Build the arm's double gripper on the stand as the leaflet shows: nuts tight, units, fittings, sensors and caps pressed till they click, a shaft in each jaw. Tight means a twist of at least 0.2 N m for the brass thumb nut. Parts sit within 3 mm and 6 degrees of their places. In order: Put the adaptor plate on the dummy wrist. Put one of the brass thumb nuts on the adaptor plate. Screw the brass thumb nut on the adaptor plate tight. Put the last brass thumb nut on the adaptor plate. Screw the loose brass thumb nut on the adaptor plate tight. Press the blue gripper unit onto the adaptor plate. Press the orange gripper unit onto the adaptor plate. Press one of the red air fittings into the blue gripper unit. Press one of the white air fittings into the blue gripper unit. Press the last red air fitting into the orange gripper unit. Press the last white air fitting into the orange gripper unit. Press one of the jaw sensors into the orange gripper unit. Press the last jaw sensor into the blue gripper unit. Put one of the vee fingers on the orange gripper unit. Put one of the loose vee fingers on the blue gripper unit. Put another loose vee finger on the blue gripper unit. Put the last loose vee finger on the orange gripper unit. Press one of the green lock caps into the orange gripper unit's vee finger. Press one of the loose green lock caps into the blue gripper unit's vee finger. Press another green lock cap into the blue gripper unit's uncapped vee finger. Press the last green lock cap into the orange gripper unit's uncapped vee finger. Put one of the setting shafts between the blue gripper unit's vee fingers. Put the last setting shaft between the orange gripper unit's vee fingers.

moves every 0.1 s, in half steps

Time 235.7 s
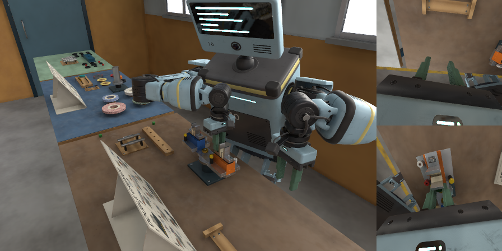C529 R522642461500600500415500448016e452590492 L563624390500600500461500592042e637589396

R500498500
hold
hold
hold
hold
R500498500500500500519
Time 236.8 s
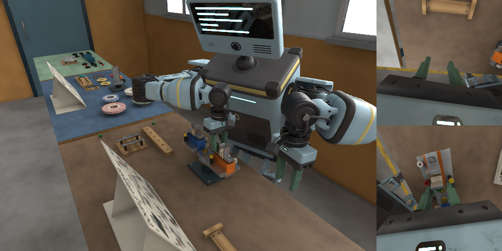C529 R522640461500600500415500448035e452590492 L562624390500600500461500592042e637589396

R500458500
R496454501
R488464503
R461484508e475490530
R429502515e454502552
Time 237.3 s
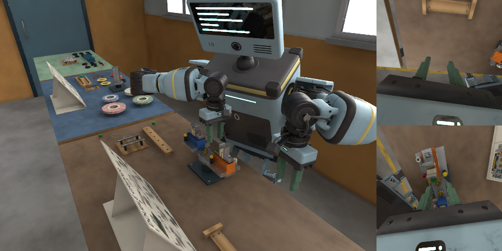C529 R516632462500600500415499448035e450585495 L563624390500600500461500592042e637589396

R407510523
R398514530
R399514533
R400514535
R400514537
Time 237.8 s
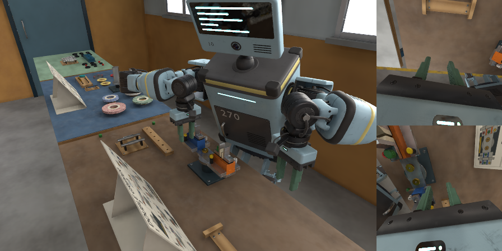C529 R489636470500600500415500448035e433591518 L563624390500600500461500592042e637589396

R401514539
R401514541e475512598
R404516543
R404516544
R405516548
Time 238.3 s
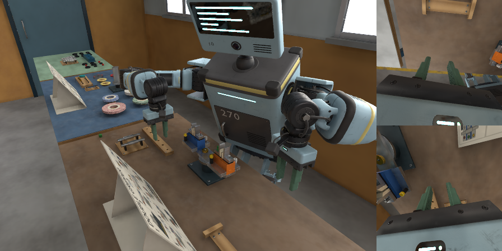C529 R462640482500600500415500448035e426596546 L563624390500600500461500592042e637589396

R406516550
R406516550
R409516554
R409516556
R411518555
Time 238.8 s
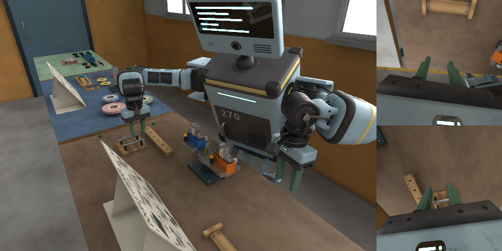C529 R436645497500600500415500448035e427601570 L563624390500600500461500592042e637589396

R412518557
R413518561
R415518562
R416520564
R416520564
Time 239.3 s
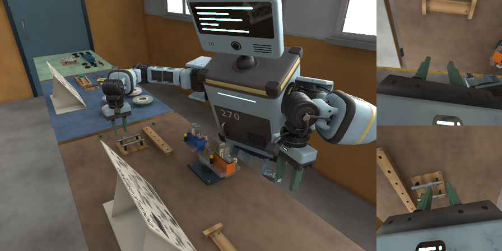C529 R412650514500600500415500448035e432602586 L563624390500600500461500592042e637589396

R418522566
R421522569
R424524570
R424524570
R426526572
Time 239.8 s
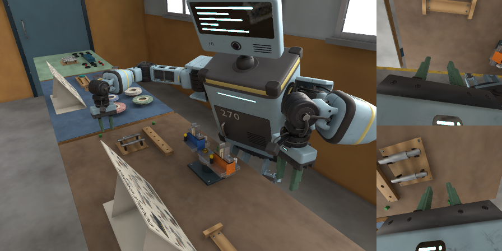C529 R391656533500600500415500448035e436602594 L563624390500600500461500592042e637589396

R429528573
R431532575
R435536575
R447538564
R463540547
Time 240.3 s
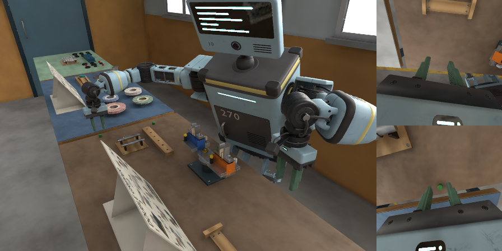C529 R374666552500600500415500448035e437603595 L562624390500600500461500592042e637589396

R480538526
R492532508
R500518500
hold
hold
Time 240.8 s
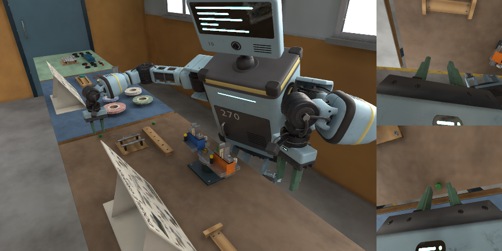C529 R372671554499600500415499448035e437604594 L563624390500600500461500592042e637589396

hold
hold
R501516504
R502530508
R502532506
R501524502
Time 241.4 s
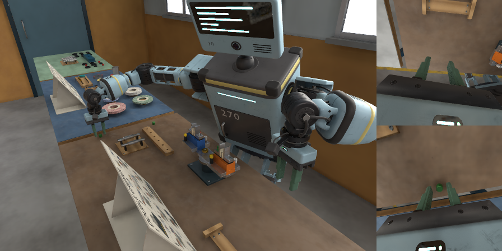C529 R372676555499600500415499448035e437605594 L562624390500600500461500592042e637589396

R500512500
R500504500
hold
hold
hold
R500500500500500500465
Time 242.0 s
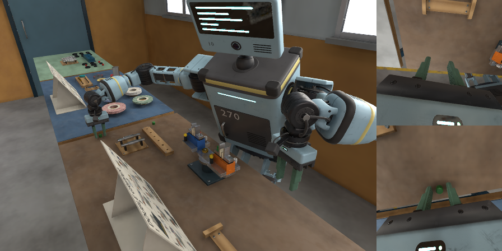C529 R372678555499600500415499448034e437605594 L563624390500600500461500592042e637589396

hold
hold
hold
R501490498
R501470498
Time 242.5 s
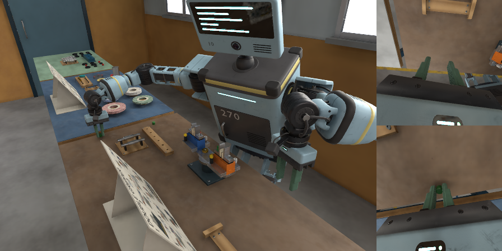C529 R373676555499600500415499448016e437605594 L562624390500600500461500592042e637589396

R511454489
R531450471
R550452453
R563458442
R567466434
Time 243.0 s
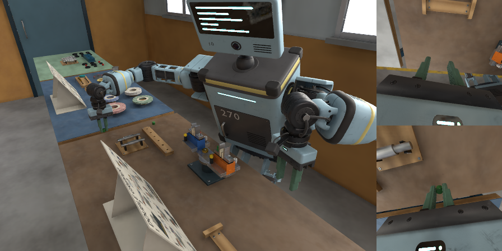C529 R384664544499600500415499448016e439602598 L563624390500600500461500592042e637589396

R571474431
R572480429
R572482431
R572484431
R572488431
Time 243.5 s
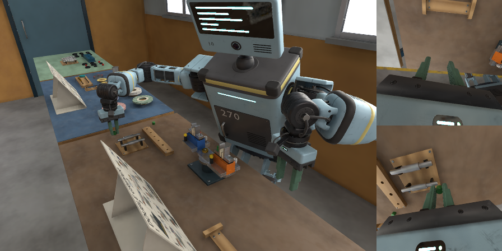C529 R404658525499600500415499448016e437603595 L563624390500600500461500592042e637589396

R572490429
R572492429
R572492429e476506450
R572496429e476502449
R569498434
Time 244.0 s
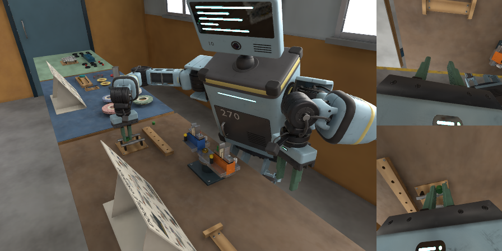C529 R424657505499600500415499448016e431605583 L563625390500600500461500592042e637589396

R565504441
R550506453
R531510469
R516508483
hold
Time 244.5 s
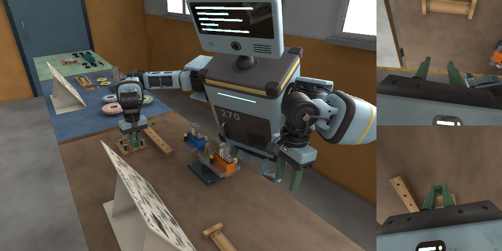C529 R434658496499600500415499448016e428607573 L562624390500600500461500592042e637589396

hold
R500500500
hold
B497500496
B487502483
B473506466
B461510451
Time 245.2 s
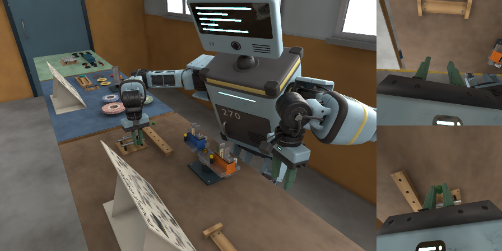C529 R436659506500600500412500452016e435608583 L559625394500600500466500594042e634589397

B452512441
B448513436
B448513435
B453512440
B461509450
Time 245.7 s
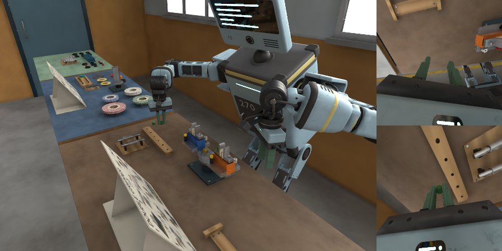C529 R460658553499600500403499474016e475607628 L553624415500600500488500599042e626589400

R497502497502500499500 B472506465
R495502497 B486503482
hold
hold
hold
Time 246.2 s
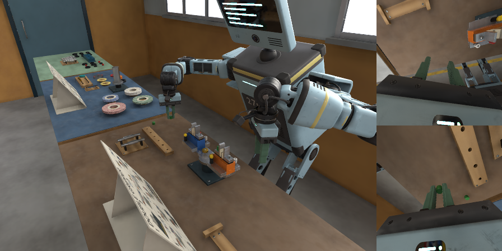C529 R468658565500600501402500481016e488608638 L552625421500600500495500600042e623589401

hold
hold
R500500500
hold
hold
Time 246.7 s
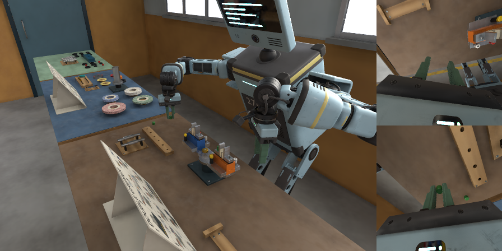C529 R468658565499600501402500481016e488608638 L552624421500600500495500600042e623589401

hold
R510488483500498500500
R519474462500494500500
R528462441500492500500
R535454429500490500500
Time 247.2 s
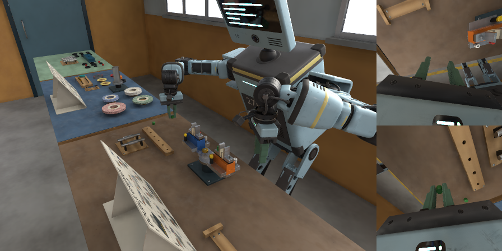C529 R472653557500600500403500477016e485607632 L552624421500600500495500600042e623589401

R539450421500490500500
R540450419500490500500
R540452419500490500500e468478413
R540452417500488500500e474460412
R540454417500488500500e480452412
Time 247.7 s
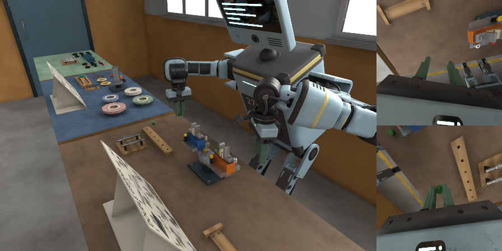C529 R483640535499600501405499467016e476602609 L552624421500600500495500600042e623589401

R542454416500490500500e488448410
R542458416500490500500e496444414
R540458417500490500500
R541464414499488498500
R543466412498488499500e515454411
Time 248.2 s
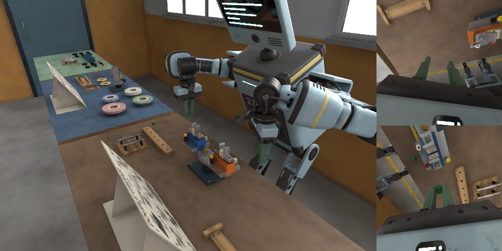C529 R494628512500600501409500458016e475589584 L552624421500600500495500600042e623589401

R543474412498490501500e522452413
R543482414500490500500e526472410
R537502424500490500500
R529524440498492501500
R517544464498494501500
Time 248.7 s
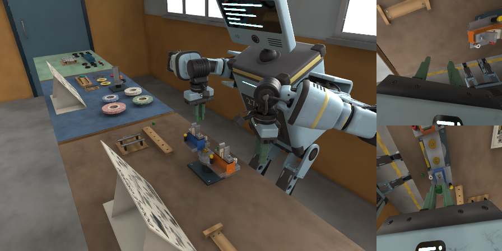C529 R505626490499600501414500450016e481583562 L552625421500600500495500600042e623589401

R507556486
R501550496
R500536500
R500518500
hold
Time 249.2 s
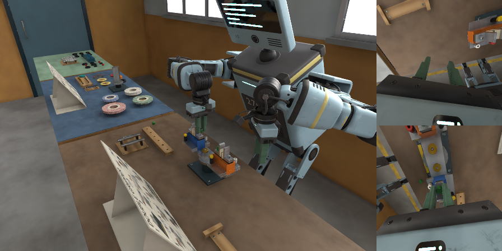C529 R506637488499600501414500449016e481589560 L552624421500600500495500600042e623589401

hold
hold
hold
R496504507
R493506512
R494510510
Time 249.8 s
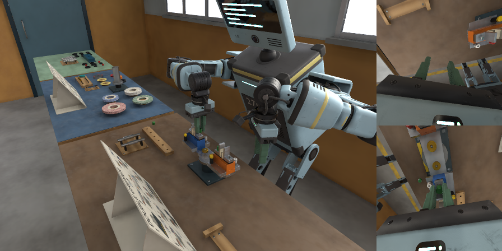C529 R505638490499600500414499449016e480590562 L552624421500600500495500600042e623589401

R497514503
R500518500
R500520500
R500520500
R500516500
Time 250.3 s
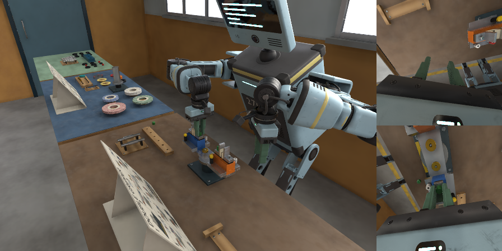C529 R505642490499600500414499449016e480592562 L552624421500600500495500600042e623589401

hold
hold
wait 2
R500506500
R500500500
R500498500
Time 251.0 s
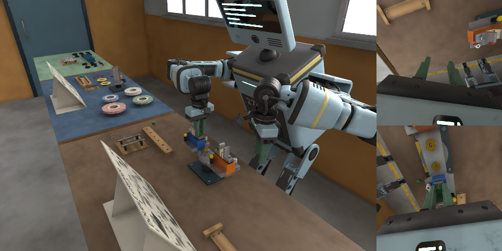C529 R505642490499600501414500449016e480592562 L552625421500600500495500600042e623589401

hold
hold
R500498500500498500519
hold
hold
hold
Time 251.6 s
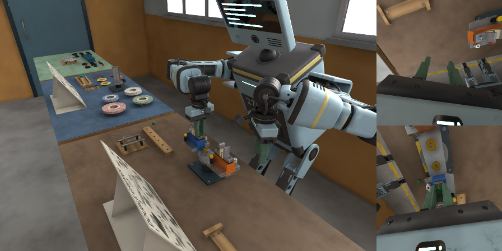C529 R505642490499600501415500448016e480592562 L552624421500600500495500600042e623589401

hold
hold
hold
hold
R500488500
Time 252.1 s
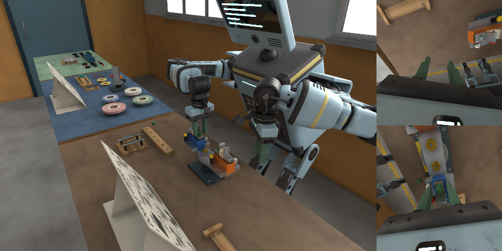C529 R505641490499600501415500448035e480592562 L552624421500600500495500600042e623589401

R500464500
R499446502
R497442505
R487450520
R471468545e488482549
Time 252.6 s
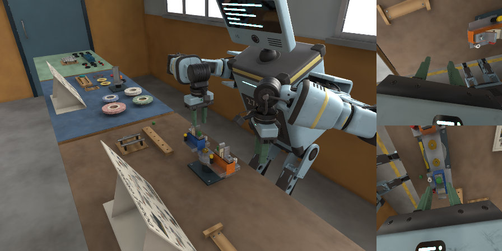C529 R504629492499600501415500448035e480586564 L552624421500600500495500600042e623589401

R454486568e480494574
R444500585e479504591
R441514590
R441518590
R443522588
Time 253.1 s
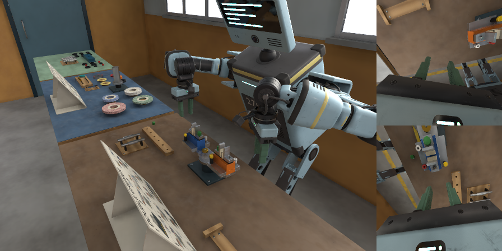C529 R489629514499600500415499448035e475588588 L552624421500600500495500600042e623589401

R443524588
R443528588
R443530588e514518590
R442530586
R444532585
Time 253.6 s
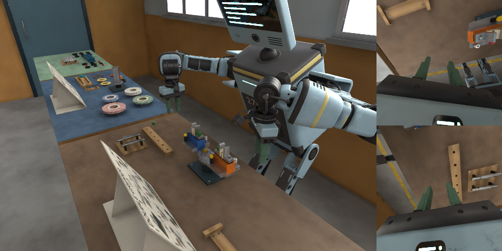C529 R473637538499600500415499448035e477594614 L552624421499600500495500600042e624588401

R444538585
R442536586
R444538585
R446540585
R446544583
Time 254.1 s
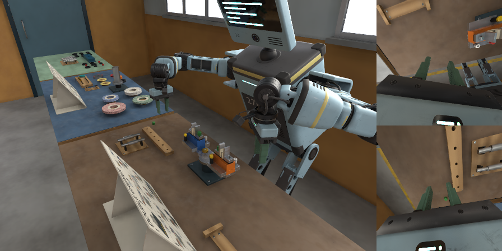C529 R457647562499600500415500448035e485600633 L552624421500600500495500600042e624589401

R445546581
R445548581
R449552580
R453556573
R462560558
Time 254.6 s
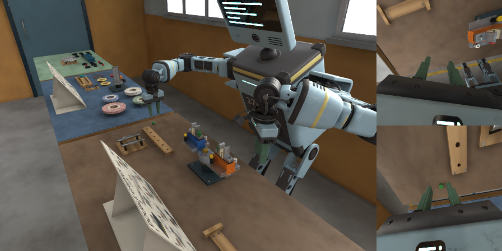C529 R443661583500600501415500448035e491604643 L552624421500600500495500600042e624589401

R473556538e506504509
R488544518
R497524503
R500510500
hold
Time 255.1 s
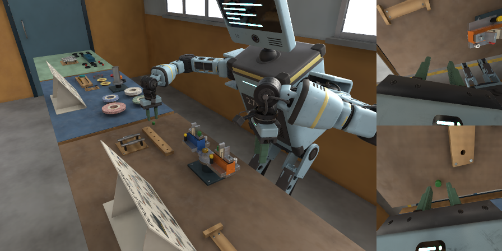C529 R439671588499600501415500448035e492605643 L552624421500600500495500600042e624589401

hold
hold
hold
R501516502500502500500
R503532503
R502532501
